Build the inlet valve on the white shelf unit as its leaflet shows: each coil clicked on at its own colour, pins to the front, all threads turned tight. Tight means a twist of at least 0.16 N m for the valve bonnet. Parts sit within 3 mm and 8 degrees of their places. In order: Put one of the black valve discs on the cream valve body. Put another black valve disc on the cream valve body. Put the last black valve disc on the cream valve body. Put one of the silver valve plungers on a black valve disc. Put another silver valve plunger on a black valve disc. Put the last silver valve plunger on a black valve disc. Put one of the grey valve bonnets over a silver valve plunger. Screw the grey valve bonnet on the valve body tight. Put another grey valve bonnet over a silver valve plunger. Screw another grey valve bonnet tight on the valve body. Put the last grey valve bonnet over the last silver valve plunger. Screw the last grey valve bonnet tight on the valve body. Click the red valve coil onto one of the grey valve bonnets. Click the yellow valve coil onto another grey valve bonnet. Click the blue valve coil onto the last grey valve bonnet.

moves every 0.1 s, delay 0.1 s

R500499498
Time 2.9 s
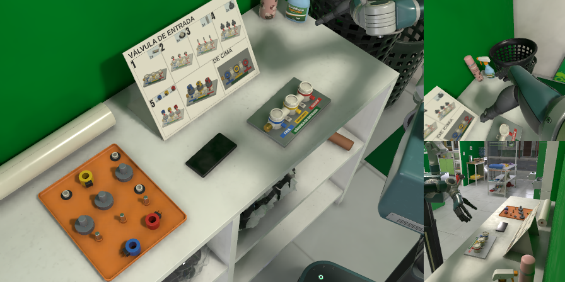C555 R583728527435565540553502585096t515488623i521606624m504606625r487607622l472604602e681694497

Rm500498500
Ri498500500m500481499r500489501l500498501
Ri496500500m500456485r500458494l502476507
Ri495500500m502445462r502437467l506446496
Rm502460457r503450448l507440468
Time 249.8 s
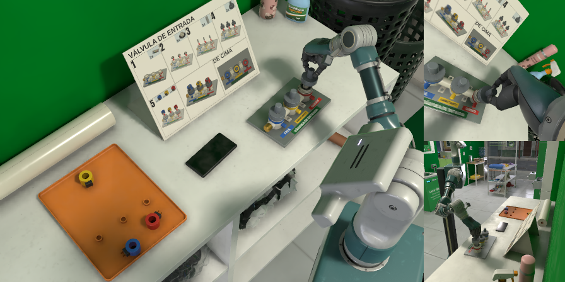C555 R579777514500600501431499573006t515532624i516560625m507545563r490542556l478542551e617761425

R499499498
hold
hold
hold
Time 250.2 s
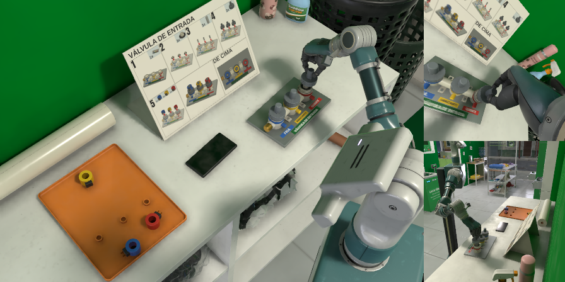C555 R579777514500600501431499573006t516532624i515561625m507545563r490543556l478542551e617761425

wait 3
R500500499
R499501500502501501500
R498502500
R499503499501500501500
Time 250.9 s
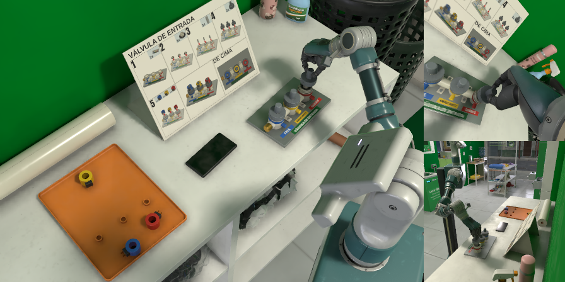C555 R578778514499600502432498573006t516532624i515561625m507545563r490543556l478542551e616762424

R499504499
R500505499
R500504499
R500504499
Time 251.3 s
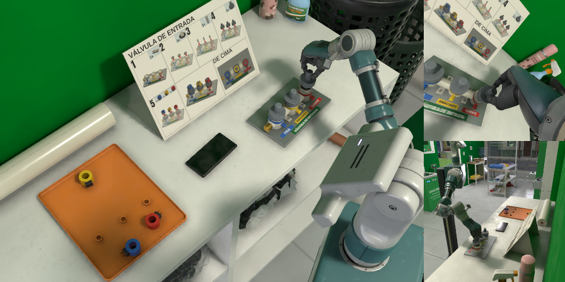C555 R578780514498600502432497573006t516532624i515561625m507545563r490543556l478542551e616762424

R500505499
R500506499
R500505499
R500505498
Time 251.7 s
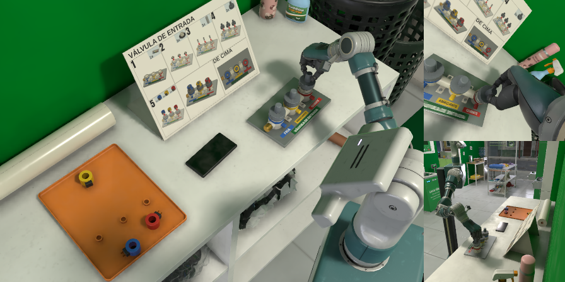C555 R578782515499600502431497573006t516532624i515561625m507545563r490543556l478542551e616763423

R500505498
R500505499t500514496
R500503499
R500502499
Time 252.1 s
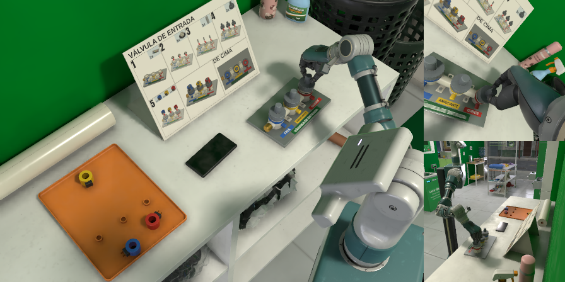C555 R578784514498600502432497573006t516532624i515561625m507545563r490543556l478542551e616764423

hold
R500499499
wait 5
Rt500506498i501494498m500500501r500500501l500500501
Rt500496500i500504500m500500502r500499502
Rt498495500i501505500m500500503r500499502l500499502
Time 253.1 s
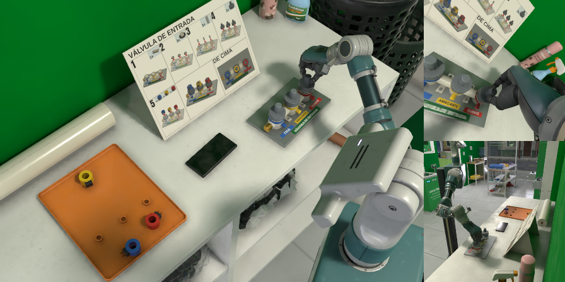C555 R578784514498600502432497573007t516532624i515561625m507545563r490543557l478542551e616764423

Rt494497500i505503500r500499502l501499502
R500499498t489502500i510499500m500500502r500500502
Rt488505500i512495500m500500502r500500502l501500502
R500499498t492507500i508493500
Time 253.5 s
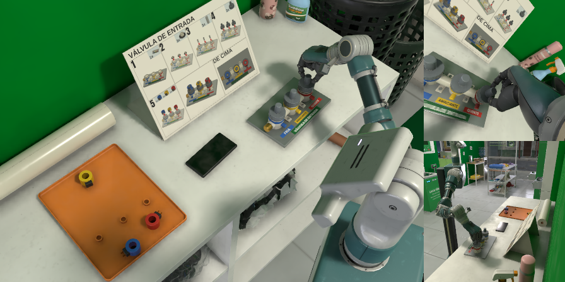C555 R578784514498600502432497573010t507529624i523564625m507545566r490542559l478541553e616764422

Rt499508500i501492499m500500502r500500501
Rt507511499i496489498r500500501
Rt510512498i494488496
Rt510507499i495491497r500500501l500500501
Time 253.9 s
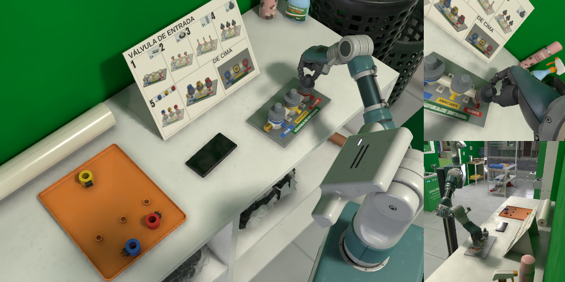C555 R578784514498600502432497573000t504538624i527557625m507545568r490542561l479541555e616764423

Ri495491497
Rt511507498i495491496
Ri495491496m500500501
Rt511509497i495490496
